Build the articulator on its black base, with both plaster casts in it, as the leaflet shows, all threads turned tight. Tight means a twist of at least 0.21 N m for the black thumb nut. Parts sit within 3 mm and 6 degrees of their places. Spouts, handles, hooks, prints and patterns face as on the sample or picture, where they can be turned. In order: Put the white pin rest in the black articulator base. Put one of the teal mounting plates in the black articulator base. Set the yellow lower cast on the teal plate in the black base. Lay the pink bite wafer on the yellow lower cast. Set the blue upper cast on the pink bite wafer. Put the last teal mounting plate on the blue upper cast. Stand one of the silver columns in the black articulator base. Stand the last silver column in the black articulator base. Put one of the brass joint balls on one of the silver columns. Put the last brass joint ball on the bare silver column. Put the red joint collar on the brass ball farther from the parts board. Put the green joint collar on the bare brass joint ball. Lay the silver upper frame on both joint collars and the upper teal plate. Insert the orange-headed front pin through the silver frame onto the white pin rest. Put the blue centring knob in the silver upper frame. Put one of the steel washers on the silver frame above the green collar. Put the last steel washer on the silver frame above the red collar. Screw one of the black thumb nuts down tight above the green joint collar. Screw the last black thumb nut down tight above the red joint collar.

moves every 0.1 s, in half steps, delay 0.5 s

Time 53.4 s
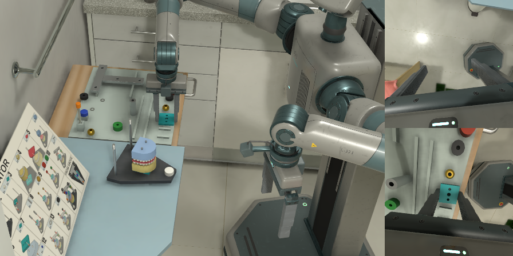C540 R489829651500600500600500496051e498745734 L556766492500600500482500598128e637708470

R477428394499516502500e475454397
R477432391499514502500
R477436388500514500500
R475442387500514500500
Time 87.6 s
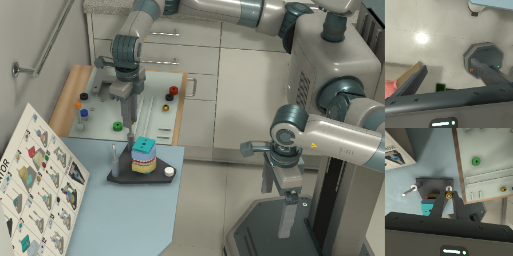C540 R462796606500600500543500590022e487732687 L556766492500600500482500598128e638707470

R502516501
R502508501500500500511
hold
hold
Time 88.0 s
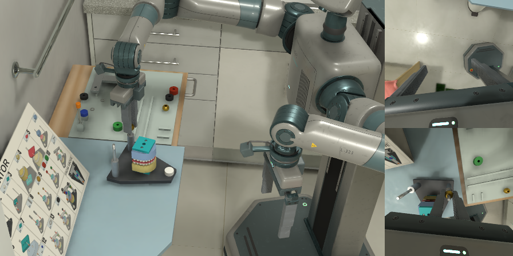C540 R462803606501600500543500590022e486736688 L556766492500600500482500598128e638707470

hold
hold
hold
R503468503
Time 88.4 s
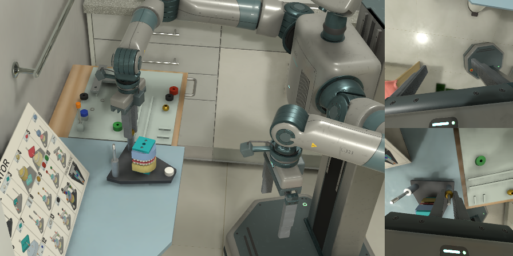C540 R462807606500600500543500590031e486738688 L556766492500600500482500598128e638707470

R502434504e505460494
R502396504e509440492
R503384508e513434498
R515402531
R527438560
R540486592
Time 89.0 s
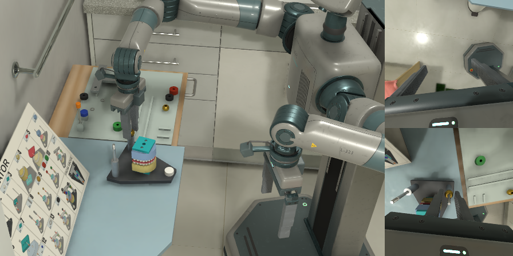C540 R462805606501600500543500590033e486738688 L555766492500600500482500598128e638707470

R545522607
R549546612
R550558614500500500503
R550562611
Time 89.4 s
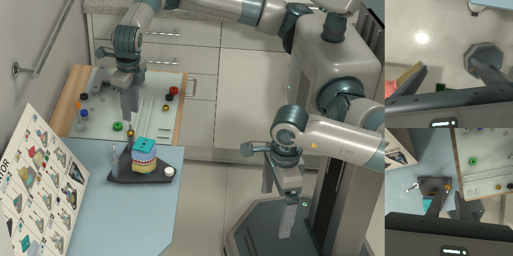C540 R463788608500600500543500590033e488728688 L556766492500600500482500598128e638708471

R550566608e530536607
R548568607
R547570606
R545574604
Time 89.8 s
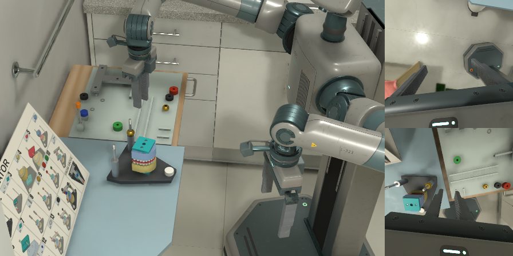C540 R471791626500600500543500590035e490729706 L556766492500600500482500598128e637708470

R543574600
R540572589
R533566573
R524554549
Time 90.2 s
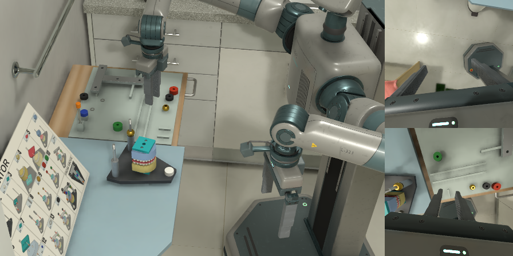C540 R479802644499600500543501590036e495735725 L556766492500600500482500598128e638708470

R517540530
R508522515
R505510507
hold
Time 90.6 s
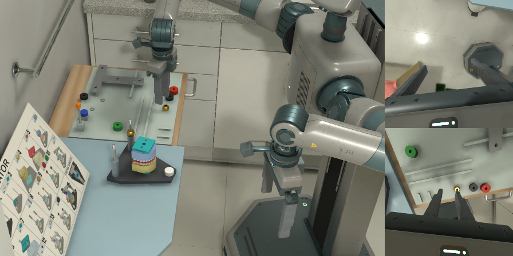C540 R486815660500600500543500590036e502743742 L556766492500600500482500598128e637708470

hold
hold
hold
hold
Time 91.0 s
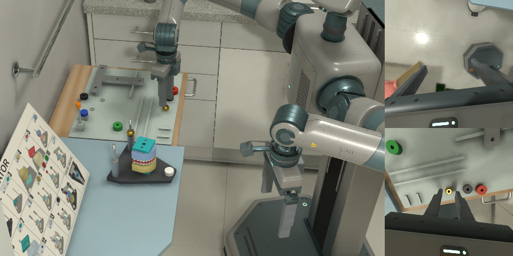C540 R488822665500600500543500590036e506748748 L555766492500600500482500598128e637708470

R500498500
hold
hold
R500500500
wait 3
R502516501e498502499
R503532503
R503540503
R502536504
R500522503
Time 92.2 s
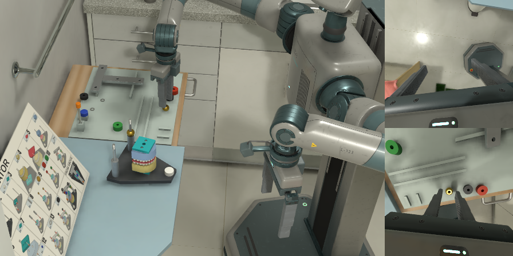C540 R488822665500600500543500590036e506748747 L556766492500600500482500598128e637708470

R502512501
hold
hold
hold
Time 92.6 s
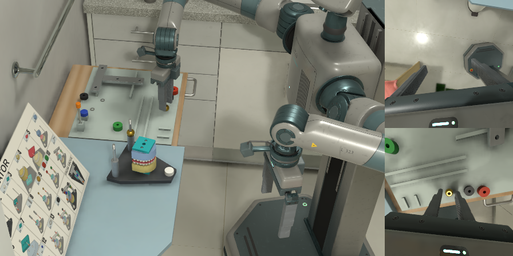C540 R488827665500600500543500590036e506749747 L556766492500600500482500598128e637708470

R502498501500500500464
hold
hold
hold
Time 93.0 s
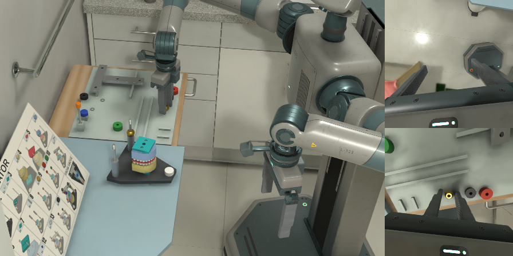C540 R488830665500600500543500590036e506751747 L556766492500600500482500598128e637708470

hold
hold
R502476501
R498450499
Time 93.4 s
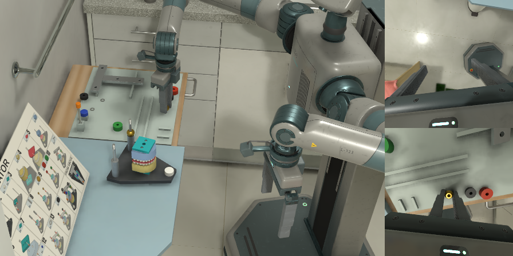C540 R488830665500600500543500590022e506751747 L556766492500600500482500598128e637708470

R495414488
R489392470
R480384446e469434444
R470388424
R463402405
R457414393
R457430384
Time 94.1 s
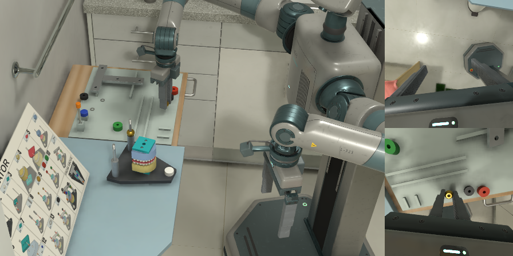C540 R487823664500600500543500590022e506748747 L555766492500600500482500598128e637708470

R454438379e456460376
R453448376e462466373
R450454373e468470371
R450462373e474480367
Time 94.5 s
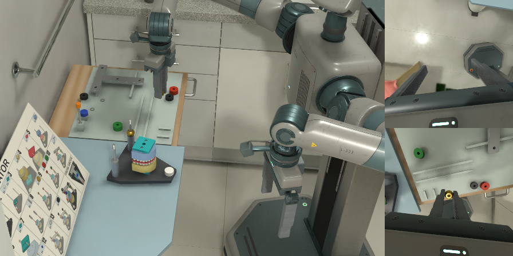C540 R483804653500600500543500590022e500737736 L556766492500600500482500598128e637708470

R449468372e481484363
R447472371
R447478371
R447484368
